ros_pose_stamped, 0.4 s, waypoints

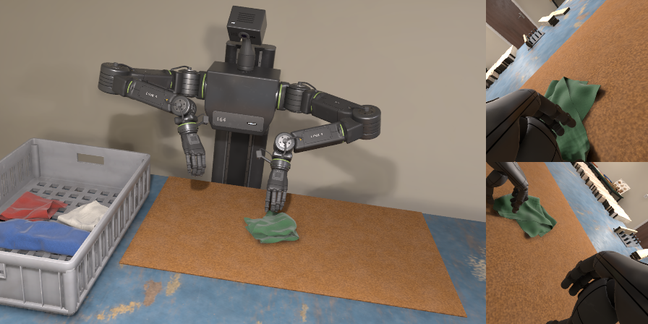R 472 -84 118, 0 0 -100, 82 58 0, 40, tips 13 13 105, 18 66 105, 3 66 105, -10 66 102, -23 68 92. L 481 165 35, 5 0 -100, -100 4 -5, 38, tips 10 -14 103, 20 -65 109, 1 -64 105, -11 -63 102, -23 -66 92. Base. Camera 1873 167 807, -91 -7 -41, -12 99 10
right_pose: {position: {x: 0.4715, y: -0.0844, z: 0.1180}, orientation: {x: 0.459, y: 0.889, z: 0.000, w: 0.001}}
right_gripper: {position: 0.0402}
right_thumb: {thumb_x: 0.0127, thumb_y: 0.0129, thumb_z: 0.1048}
right_index: {index_x: 0.0177, index_y: 0.0657, index_z: 0.1051}
right_middle: {middle_x: 0.0031, middle_y: 0.0657, middle_z: 0.1049}
right_ring: {ring_x: -0.0103, ring_y: 0.0661, ring_z: 0.1020}
right_little: {little_x: -0.0228, little_y: 0.0680, little_z: 0.0918}
left_pose: {position: {x: 0.4806, y: 0.1647, z: 0.0354}, orientation: {x: -0.692, y: 0.721, z: -0.017, w: 0.015}}
left_gripper: {position: 0.0382}
left_thumb: {thumb_x: 0.0102, thumb_y: -0.0136, thumb_z: 0.1028}
left_index: {index_x: 0.0198, index_y: -0.0645, index_z: 0.1088}
left_middle: {middle_x: 0.0011, middle_y: -0.0643, middle_z: 0.1052}
left_ring: {ring_x: -0.0109, ring_y: -0.0631, ring_z: 0.1021}
left_little: {little_x: -0.0234, little_y: -0.0659, little_z: 0.0919}
base: {forward: 0.0000, left: 0.0000, turn_left: 0.000}

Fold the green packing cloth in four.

right_pose: {position: {x: 0.4716, y: -0.0844, z: 0.1179}, orientation: {x: 0.459, y: 0.889, z: 0.000, w: 0.001}}
right_gripper: {position: 0.0403}
right_thumb: {thumb_x: 0.0128, thumb_y: 0.0129, thumb_z: 0.1049}
right_index: {index_x: 0.0178, index_y: 0.0659, index_z: 0.1058}
right_middle: {middle_x: 0.0032, middle_y: 0.0663, middle_z: 0.1057}
right_ring: {ring_x: -0.0107, ring_y: 0.0657, ring_z: 0.1017}
right_little: {little_x: -0.0227, little_y: 0.0682, little_z: 0.0918}
left_pose: {position: {x: 0.4781, y: 0.1645, z: 0.0132}, orientation: {x: -0.696, y: 0.718, z: -0.014, w: 0.014}}
left_gripper: {position: 0.0371}
left_thumb: {thumb_x: 0.0130, thumb_y: -0.0145, thumb_z: 0.1047}
left_index: {index_x: 0.0184, index_y: -0.0641, index_z: 0.1057}
left_middle: {middle_x: 0.0030, middle_y: -0.0633, middle_z: 0.1052}
left_ring: {ring_x: -0.0105, ring_y: -0.0632, ring_z: 0.1024}
left_little: {little_x: -0.0234, little_y: -0.0661, little_z: 0.0919}
base: {forward: 0.0000, left: 0.0001, turn_left: 0.000}
